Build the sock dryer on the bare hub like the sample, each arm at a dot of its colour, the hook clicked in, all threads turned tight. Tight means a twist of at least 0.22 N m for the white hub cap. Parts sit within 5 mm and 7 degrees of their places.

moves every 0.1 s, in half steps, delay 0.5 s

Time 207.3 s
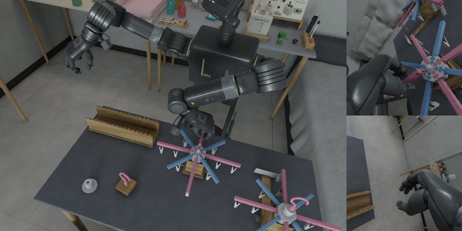C547 R418626429492597522412504453023t515528625i524566626m506566625r490540566l478539560e437603505 L538675391510597522403504526007t514464624i524442626m507442626r490457556l478458551e579598392

hold
hold
hold
hold
L503500499
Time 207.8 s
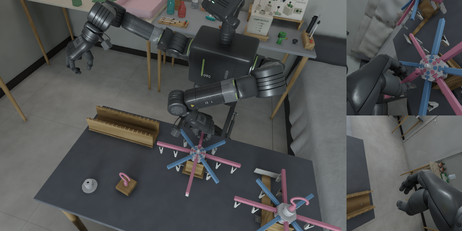C547 R418627429492597522412504453023t515528625i524566626m506566625r490540566l478539560e437604505 L538677391510597522403504526007t515464624i524442626m507442626r490457556l478458551e580601390

L503504499
L503510499
L503512502503500499500
L503512502
L502510501503500499500
L502510501
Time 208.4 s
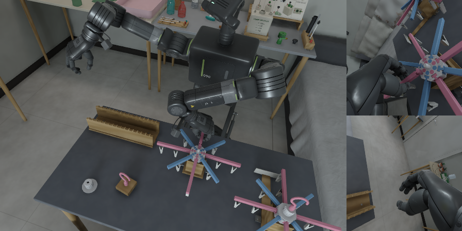C547 R418626429492597522412504453023t515528625i524566626m506566625r490540566l478539560e437604505 L538678391510597522403504526007t515464624i524442626m507442626r490457556l478458551e580602390

L502508501
hold
hold
L503500499
hold
